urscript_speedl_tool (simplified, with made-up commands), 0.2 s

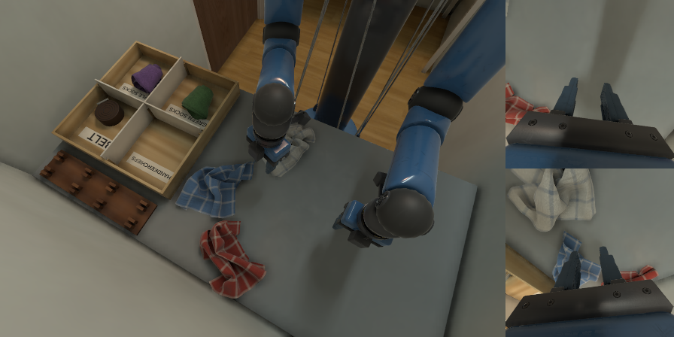R 6 600 259, -7 100 -7, 65 -1 -76, 34. L 198 616 91, -7 100 4, 86 8 -51, 41. Base. Camera 731, -4 93 37, 100 4 0

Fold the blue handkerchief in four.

right: speedl(in_tool([0.015, -0.029, 0.013, -0.02, 0.07, 0.37]), a=5)
right: rq_move(161)
left: speedl(in_tool([-0.050, -0.147, 0.014, -0.07, -0.05, 0.35]), a=5)
left: rq_move(153)
set_base([0.000, 0.000, 0.00])
